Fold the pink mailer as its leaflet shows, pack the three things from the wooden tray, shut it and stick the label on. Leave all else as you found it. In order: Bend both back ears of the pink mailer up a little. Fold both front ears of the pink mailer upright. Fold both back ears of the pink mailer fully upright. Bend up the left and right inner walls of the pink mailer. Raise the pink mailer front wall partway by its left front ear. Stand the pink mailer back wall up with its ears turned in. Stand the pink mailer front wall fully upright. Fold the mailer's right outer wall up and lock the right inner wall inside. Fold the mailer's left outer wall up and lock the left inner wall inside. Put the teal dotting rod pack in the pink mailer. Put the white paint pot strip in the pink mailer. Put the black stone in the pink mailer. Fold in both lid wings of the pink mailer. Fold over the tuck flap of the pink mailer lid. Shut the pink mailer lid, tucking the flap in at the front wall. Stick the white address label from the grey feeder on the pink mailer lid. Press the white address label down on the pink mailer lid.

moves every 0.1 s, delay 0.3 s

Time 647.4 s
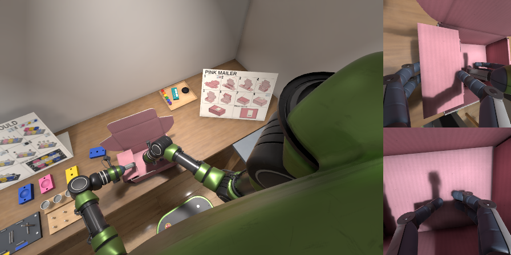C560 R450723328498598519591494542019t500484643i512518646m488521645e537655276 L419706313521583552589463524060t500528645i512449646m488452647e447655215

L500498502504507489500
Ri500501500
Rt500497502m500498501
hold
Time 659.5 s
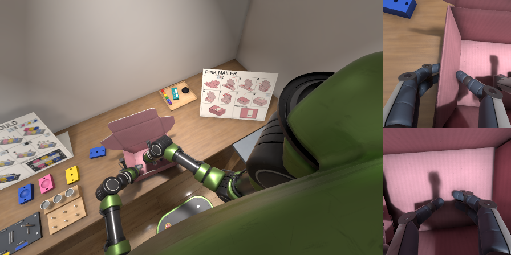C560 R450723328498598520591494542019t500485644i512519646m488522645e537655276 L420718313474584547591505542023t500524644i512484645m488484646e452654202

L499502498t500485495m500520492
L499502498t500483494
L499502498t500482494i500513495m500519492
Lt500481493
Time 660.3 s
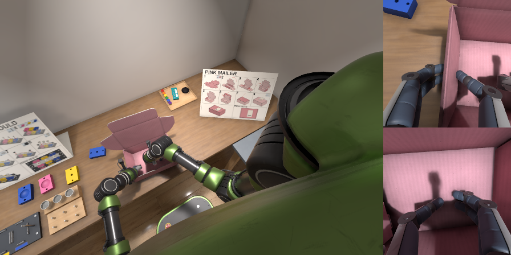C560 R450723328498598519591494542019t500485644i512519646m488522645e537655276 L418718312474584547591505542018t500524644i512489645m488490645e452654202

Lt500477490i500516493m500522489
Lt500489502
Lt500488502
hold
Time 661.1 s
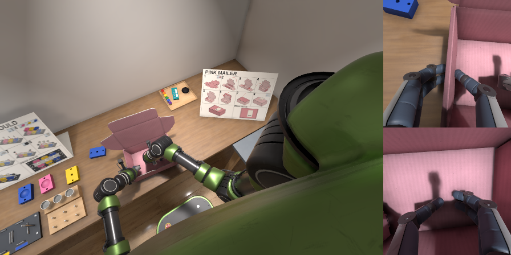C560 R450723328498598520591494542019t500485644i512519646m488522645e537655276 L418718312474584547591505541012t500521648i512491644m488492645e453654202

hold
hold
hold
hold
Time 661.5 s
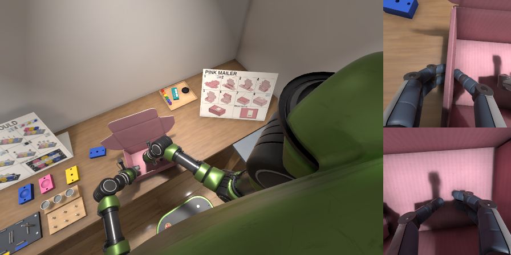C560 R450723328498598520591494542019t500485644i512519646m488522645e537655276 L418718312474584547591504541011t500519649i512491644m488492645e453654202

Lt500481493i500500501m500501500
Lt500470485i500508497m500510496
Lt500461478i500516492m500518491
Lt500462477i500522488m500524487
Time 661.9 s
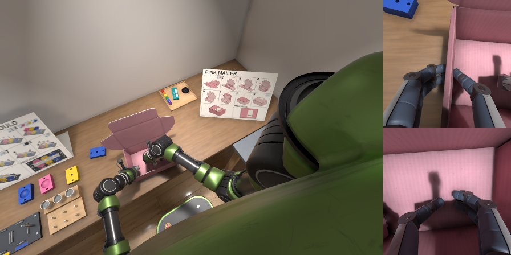C560 R450723328498598520591494542019t500485644i512519646m488522645e537655276 L418718312474584547591504541010t500518650i512491644m488492645e453654202

L500502499t500465479i500523488m500525487
Lt500466480
hold
hold
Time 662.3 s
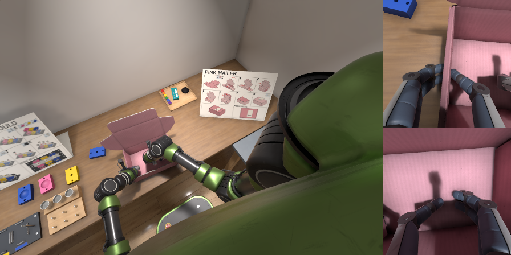C560 R450723328498598519591494542019t500484644i512519646m488521645e537655276 L418718312474584547591504542006t500513648i512489645m488490646e452654202

R502506500
R501499500
R503483501500501499500
R503465502499502500500t500496501
R500453503497506503500t500497500i500501500
R496455502495510507500t500498500
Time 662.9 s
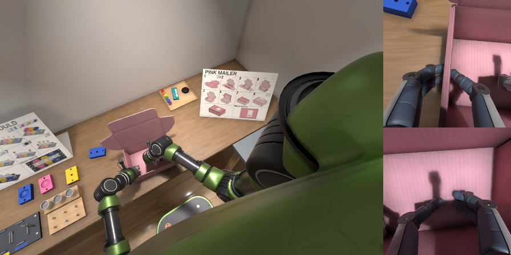C560 R450723328498598519591494542020t500483644i512519646m488520646e537655276 L418718312474584547591504541005t500512648i512490645m488490645e453654202

R490466501493513510500
R486478501492515513500 L501502499t500467481
R484485501492515514500 L500503499
R483488501492516515500 L500504499
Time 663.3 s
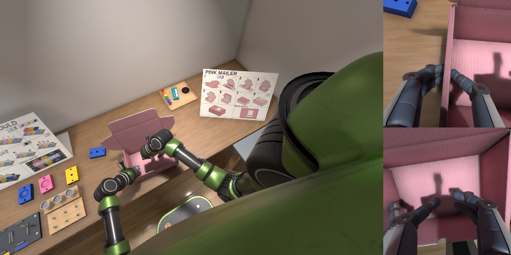C560 R450709328495599516594499535024t500479645i512520646m488520646e539655275 L418718312475584547591504541005t500512648i512490644m488490645e453654202

R483489500492515514500
R483490500491515515500
R484490500491515515500
R484491500491516515500
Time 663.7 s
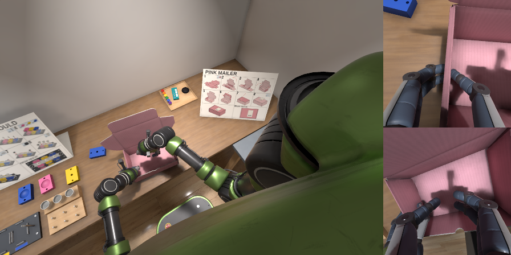C560 R444703329481598508597517516024t500479645i512520646m488520646e539655275 L418718312474584547591504541005t500512648i512490644m488491645e453654202

R484490500492516514500
R483490500492516514500
R483490500492515515500
R482490500492515515500 Lt500468482i500522489m500524487
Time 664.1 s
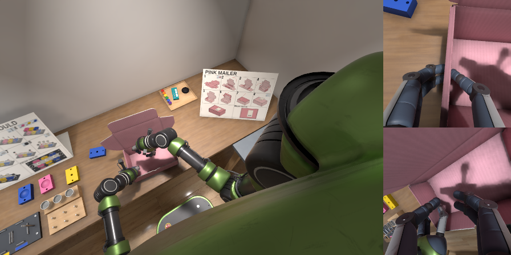C560 R437700329465594503594535496024t500479645i512520646m488520646e541655273 L418718312474584547591504541005t500512648i512490644m488491645e453654202

R482491499492515515500
R478491498492515514500
R470495495493513512500
R460499491495510509500
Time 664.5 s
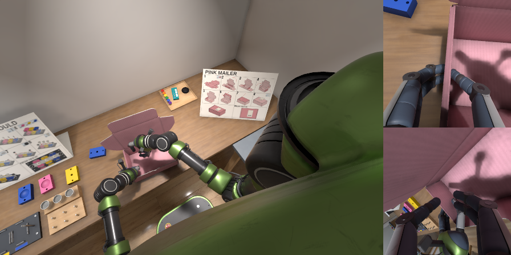C560 R431696329450587502584549475024t500479645i512520646m488520646e542655272 L418718312474584547591504541004t500512648i512491644m488491645e453654202

R455509487497506506500
R456517485
R470519489
R485516494
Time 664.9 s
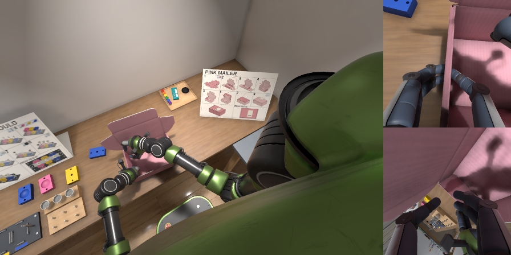C560 R420695327440580503572556460024t500479645i512520646m488520646e541655274 L418718312474584547591504541004t500512648i512491644m488491645e453654202

R497512498
R501510499
R501511500i500504502
R500510500 Lt500469483i500522489
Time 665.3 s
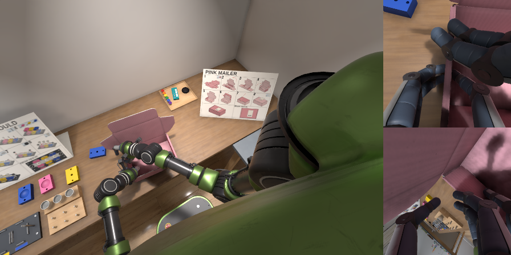C560 R410700324438579504570557458023t500479645i512518645m488520646e534655277 L418718312475584547591504541004t500512647i512491644m488492644e453654202

R499509500i500510505
R499508500i500512506
Ri500515506
Ri500517507m500502501
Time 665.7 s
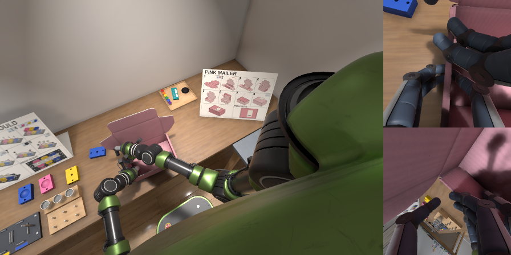C560 R410702325438578504570558458020t500479645i512512643m488519646e533655278 L418718312474584547591504542003t500511647i512491644m488492644e452654203

Ri500519507
Ri500521508m500503501 Lt500472486i500519491m500520490
Ri500523508 Lt500478490i500515493m500516493
Ri500525508 Lt500481492i500513495m500514494
Ri500526508 Lt500483493i500511496m500512496
Ri500528508 Lt500484493i500510496m500511496
Ri500529508m500499500 Lt500485494i500509497m500510497
Ri500531508 Li500508497m500510496
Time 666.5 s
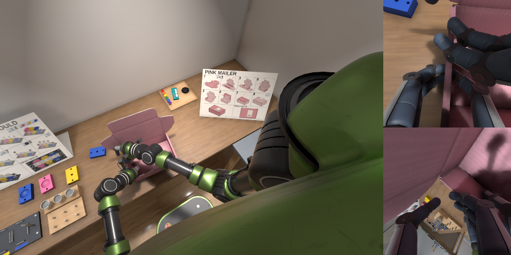C560 R410702325438578504570558458021t500479645i512512644m488521647e533655278 L417718313474584548591504542003t500512648i512491644m488492644e452654203

Ri500532507
Ri500533507 L501503500t500486495
R499511499i500534506 Lm500509497
R499513499i500535506 Li500508497
R499516499i500536506
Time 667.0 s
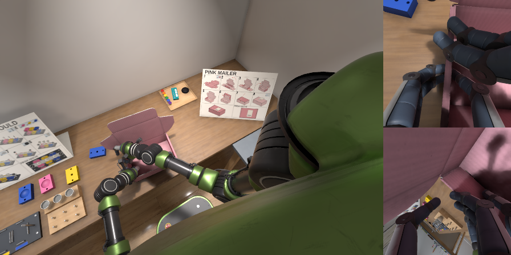C560 R409701325438578504570558458021t500479645i512513645m488520647e533655278 L418718313474584548591504542004t500512648i512490644m488491645e452654203

R499518499i500537506 Lt500487494i500508497m500510496
R499519499i500538506
R498520499i500540506 Lm500510496
R498520499i500541506
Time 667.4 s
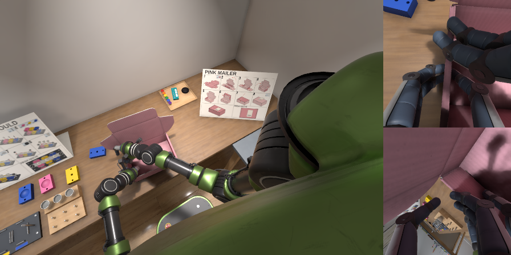C560 R409702325438578504570558458021t500479645i512513644m488520647e532655278 L418718313474584548591504542004t500512648i512490645m488490646e452654203

Ri500543506 Lt500487495
Ri500544506
Ri500545506m500503500
Ri500546506m500504501
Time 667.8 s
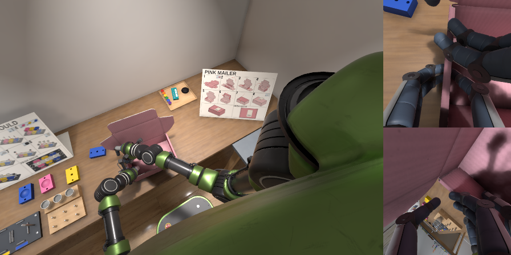C560 R409703326438578504570558458019t500479645i512512643m488518646e532655279 L417719313474584548591505542005t500512648i512490645m488490646e451654204

Ri500547506m500505501
R498517499i500548506m500506502
Ri500548506
Ri500549506m500506502
Rm500507502
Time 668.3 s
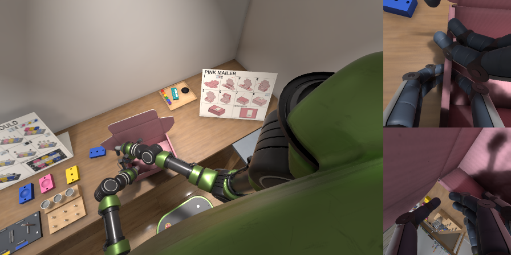C560 R409703326438578504570558458019t500479645i512512642m488517646e532655279 L417719313474584548591504542005t500512648i512490645m488490646e451654204

R498516497t500494501i500556503m500514502 Lt500491497i500505498m500506498
R498512497500498499500t500486500i500565498m500524501 Lt500498499i500501499m500502499
R498508497500497499500i500565498m500527501 Lt500501500i500499500m500499500
R499505496m500526500 Lt500502500i500497500m500497500
R503504494m500522499 Lt500503499i500496500m500496500
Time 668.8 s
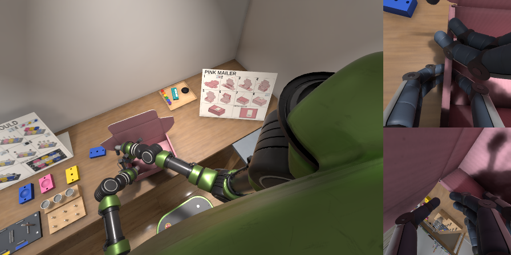C560 R409703326438578504570558457024t500476646i512514642m488520646e531655279 L417719313474584548591504542005t500512648i512489645m488490646e451654204

R505502493m500519499 L500500501t500506499i500494500m500494500
R510497493500498499500 L500499502t500516497i500485501m500486500
R521488497502496497500i500541498m500513499 Lt500517497m500487501
R533483502505494494500t500503500i500506503m500497501 L501495500t500511497i500491501m500491501
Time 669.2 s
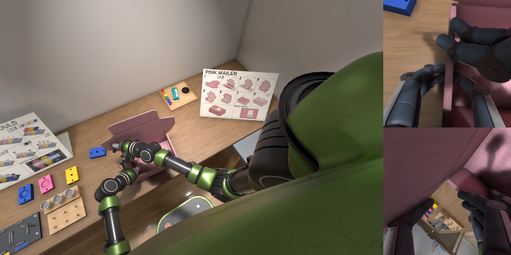C560 R409700326438578504571558459051t500466645i512529643m488537646e532655278 L419719312475585547591504542011t500515648i512486645m488487646e453654202

R534483505510491492500t500510498i500473500m500488500 L501480498500499501500t500502499i500498501
R533488505513489490500t500520495i500455499m500476498 L502465497501499501500t500497500
R530495503514488489500t500497500i500490500m500499500 L502454496t500496501
R528498502514487488500t500491502m500499501 L501453493501499500500
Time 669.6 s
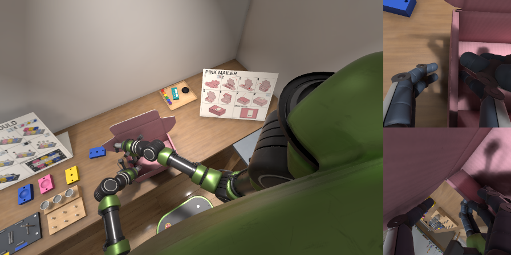C560 R416696325441581504575556464069t500466645i512558646m488546646e536655276 L419718312475585547591504542039t500531645i512474646m488475646e453654202

R527500502514487488500t500490503i500502501m500499501 L495457486498499499500
R527500503514487488500t500494501i500500501m500498500 L488464480496498498500
R527500502515488488500i500497500m500499500 L478472480495498499500
R528500502515488488500 L471478483497497500500
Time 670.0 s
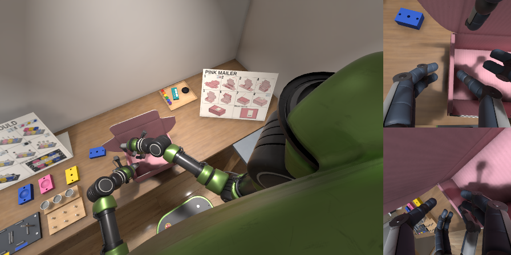C560 R426694327451587510586550485051t500469645i512536646m488536646e541655273 L419703311474584547590504543035t500527646i512475647m488475647e454653199

R527500502515488487500 L466482485498496501500
R527500502514487487500 L465484486498495501500
R527500502514487487500 L464484486498495501500
R527500502514487488500 L464484487498495501500
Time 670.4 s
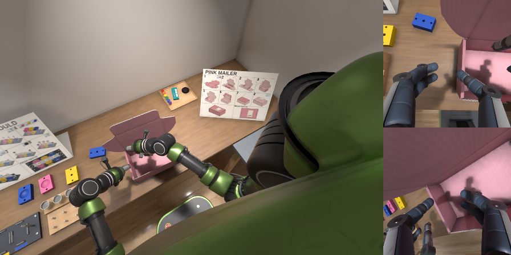C560 R435694328462591519592538506051t500466645i512533647m488533646e544655271 L411694304474586543589505545035t500527646i512475647m488475647e456653200

R527500502514488488500 L464484486498496501500
R528501502514488488500 L465484486498496502500
R528500501515488488500 L465483486498496502500
R532501503513489489500 L465484486498495502500
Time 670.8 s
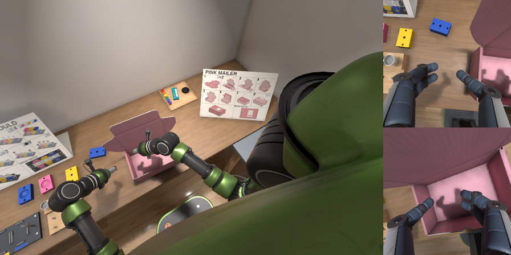C560 R445694329472591529594521525051t500465645i512533647m488534646e547655269 L398688300471587540587506550035t500527646i512475647m488475647e456654205

R543501510508493492500 L464483486497495501500
R555503517502497495500 L464484486497495501500
R563503522497500498500 L464483486497495502500
R565503525495501498500 L469485487498495502500
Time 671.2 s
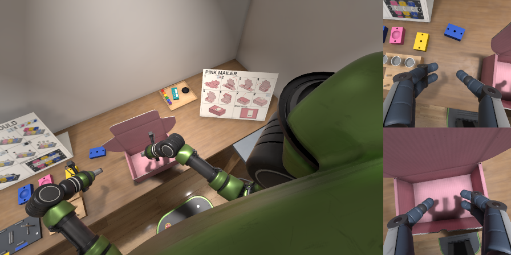C560 R455694331479589541592503540051t500465645i512533647m488534646e552654266 L386683295467587536584509554035t500527646i512475647m488475647e453655210

R564503529495502498500 L480490491
R560502534495502498500 L491495495
R556502541494502498500 L498498499499500500500
R550501548494502498500 L500499500
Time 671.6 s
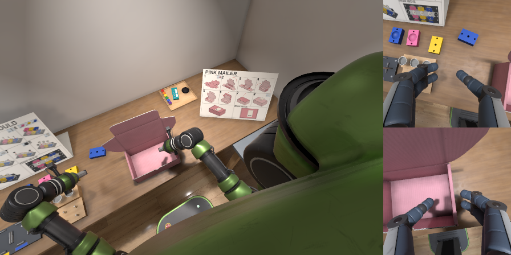C560 R476696338482591538591501541051t500465645i512533647m488534646e555653257 L374678291464588532581512558035t500527646i512475647m488475647e447655216

R544501555494503498500
R534500559494503498500
R514497562494503498500 L501500499
R493494562494502498500
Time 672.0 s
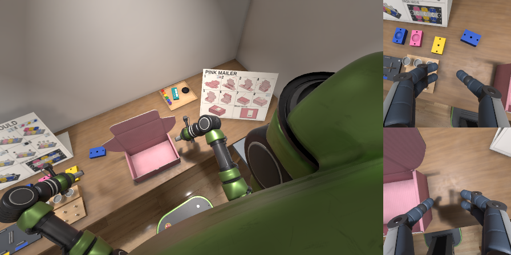C560 R494696352484593532592502539051t500465645i512533647m488534646e546654258 L372677290464588531580512558035t500527646i512475647m488475647e445655217

R472491559495502498500
R461490555495502498500
R455489552495502498500
R453489551495502499500
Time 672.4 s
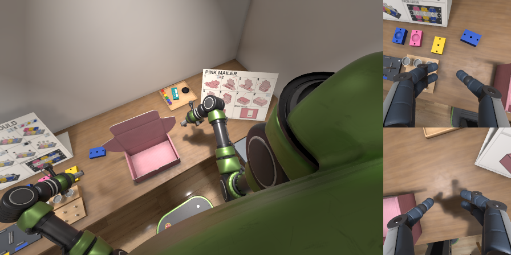C560 R498696373486596526593504536051t500465645i512534647m488534646e539655278 L372677290464588531580512558035t500527646i512475647m488475647e445655217

R453489550495502499500
R454490550495502499500
R454490551495503499500
R459490546495502500500
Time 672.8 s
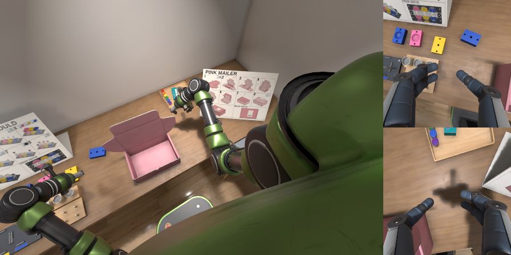C560 R483693391489597520594504534051t500465645i512534647m488534646e532651301 L373677290464588531580512558035t500527646i512475647m488475647e446655217

R473492530
R487496513
hold
hold
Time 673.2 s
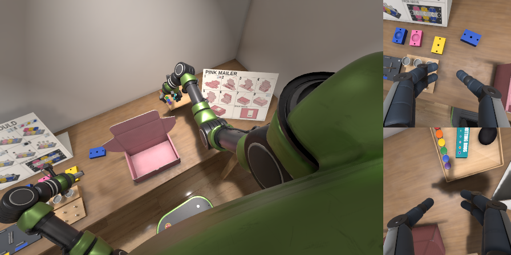C560 R468690408491599513595505531051t500465645i512534647m488534646e522639323 L373677290464588531580512558035t500527646i512475647m488475647e446655216

hold
hold
hold
R502499500
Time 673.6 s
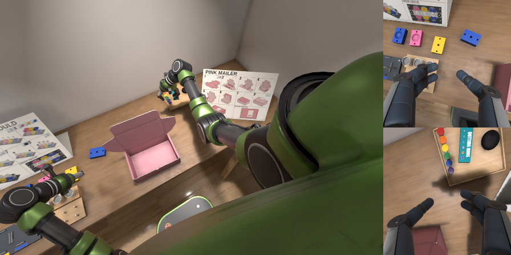C560 R466689410490599513595505531051t500465645i512534647m488534646e520635327 L373677290464588531580512558035t500527646i512475647m488475647e446655216

hold
hold
hold
hold
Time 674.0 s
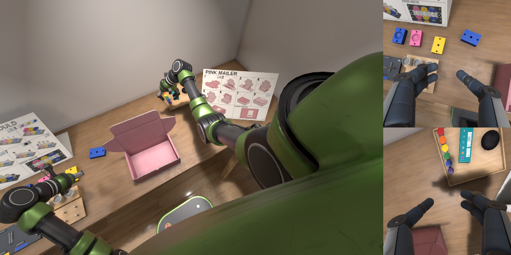C560 R467689410490599513595505531051t500465645i512534647m488534646e520635327 L373677290464588531580512558035t500527646i512475647m488475647e446655216

hold
B501500499
B508499497
B520498493
B532497488
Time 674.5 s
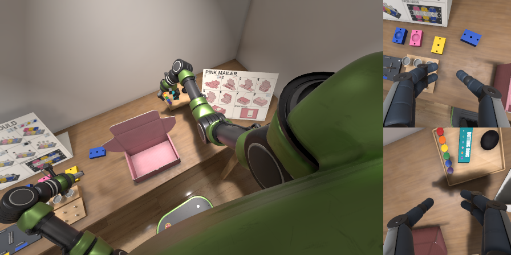C560 R467689410490599513595505531051t500465645i512534647m488534646e520635327 L373677290464588531580512558035t500527646i512475647m488475647e446655216

B542495484
B548494482
B551494482
B549495482
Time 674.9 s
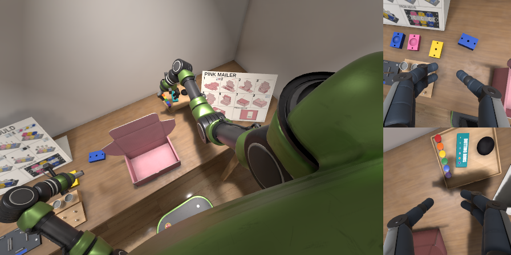C560 R466688412490599514595505531051t500465645i512534647m488534646e519635330 L372676291464588531580512558035t500527646i512475647m488475647e444655219

B544495484
B535496486
B524498490
B512499495
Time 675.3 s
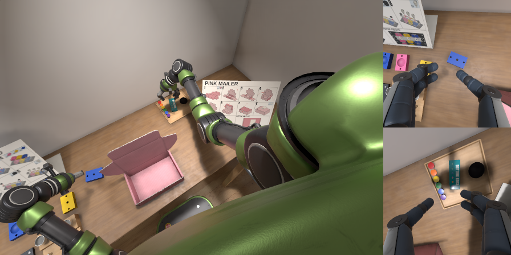C560 R467690410490599513595505531051t500465645i512534647m488534646e520635326 L373677289464588531580512558035t500527646i512475647m488475647e446655215

hold
hold
hold
R500500500
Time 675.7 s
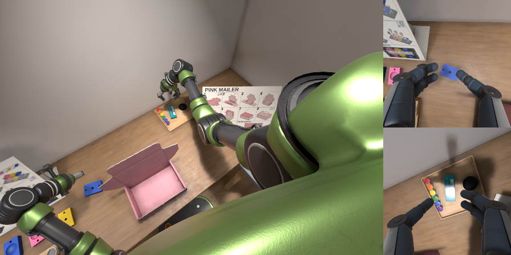C560 R467690409490599513595505531051t500465645i512534647m488534646e521636325 L373677288464588531580513558035t500527646i512475647m488475647e447655214

hold
hold
hold
hold
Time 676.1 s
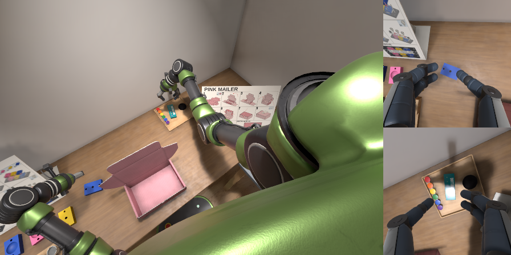C560 R467689410490599513595505531051t500465645i512534647m488534646e520636328 L372677290464588531580512558035t500527646i512475647m488475647e445655217

hold
hold
hold
hold
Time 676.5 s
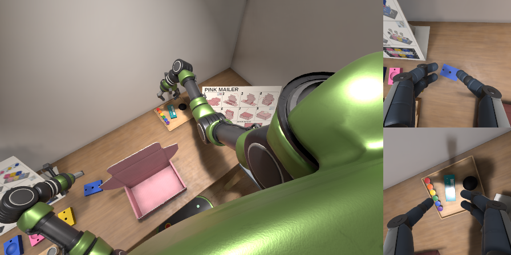C560 R467689410490599513595505531051t500465645i512534647m488534646e520635327 L373677289464588531580512558035t500527646i512475647m488475647e446655216

R500501499 L500501499
R501505499e500505501 L501506499e499506501
R501514498e500514501 L501514498e499515501
R501523499e499522501 L501523499e499523500
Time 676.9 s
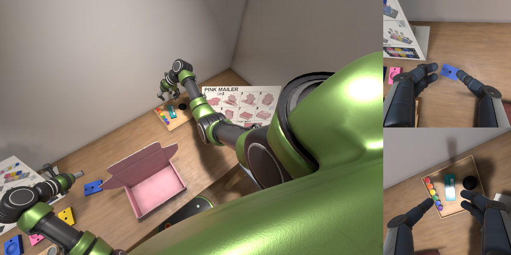C560 R467689410490599513595505531051t500465645i512534647m488534646e520635327 L373677290464588531580512558035t500527646i512475647m488475647e446655216

R500530499e499525501 L500529499e500527500
R500531500e499525502 L500531500e500527500
R500529499e499525501 L500530499e500526500
R501524499e500525501 L501525499e499526501
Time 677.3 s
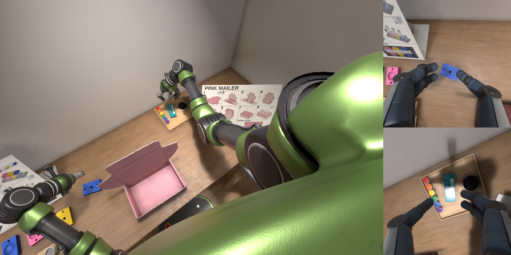C560 R467690410490599513595505531051t500465645i512534647m488534646e520636327 L373677290464588531580512558035t500527646i512475647m488475647e446655216

R501516499e500524501 L501517499e497525502
R501508499
hold
hold
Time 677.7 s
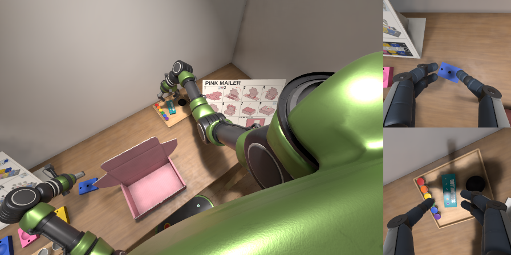C560 R467691410490599513595505531051t500465645i512534647m488534646e520635327 L373679289464588531580512558035t500527646i512475647m488475647e446655216

hold
hold
R501511499
R501523499500501500500
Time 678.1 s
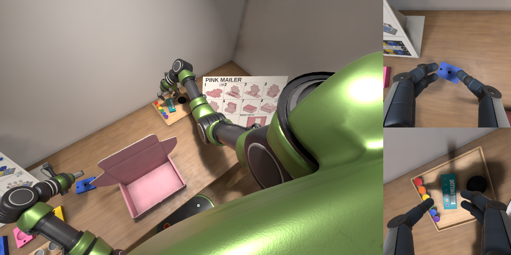C560 R467689410490599513595505531051t500465645i512534647m488534646e520636327 L373677290464588531580512558035t500527646i512475647m488475647e446655216

R501533499
R500534499
R500528499501501500500
R500520498
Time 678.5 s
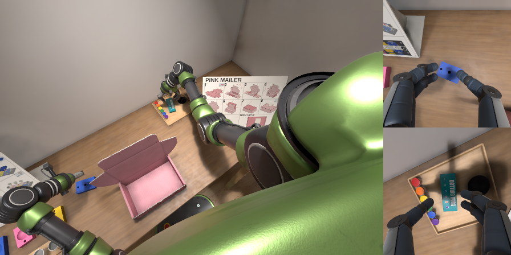C560 R467694410490599513595505531051t500465645i512534647m488534646e520635327 L373677290464588531580512558035t500527646i512475647m488475647e446655216

R501512498
R501508499
R501505499
hold
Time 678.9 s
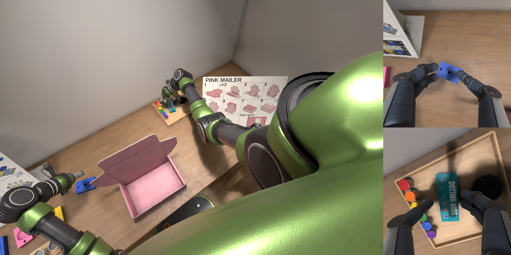C560 R467703410490599513595505530051t500465645i512534647m488534646e520635328 L373677290464588531580512558035t500527646i512475647m488475647e446655216

hold
Rt500504500i500496500m500496500
Rt500505500i500495500
R500500499
Rt500505500i500495500m500496500
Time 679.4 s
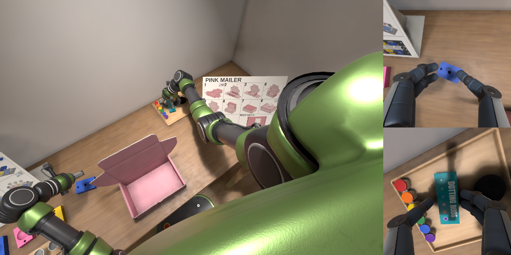C560 R467705410491599514595505530051t500465645i512533647m488533646e520635328 L373677290464588531580512558035t500527646i512475647m488475647e446655217

Rt500505500i500495500m500496500
Rt500505500i500495500m500496500
Rt500502500i500499500m500496500
Rt500499500m500496501
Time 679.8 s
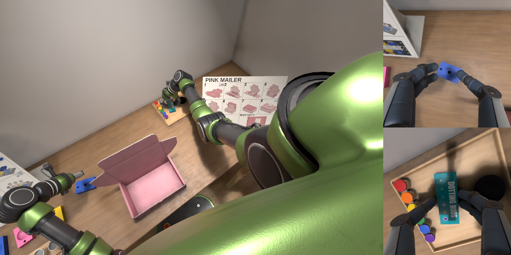C560 R467705410491599514595505530042t500471645i512528647m488531646e519635328 L373677290464588531580512558035t500527646i512475647m488475647e446655216

Rm500496501
Rm500496500
Rm500494500
hold
Rt500503499i500498499m500498499
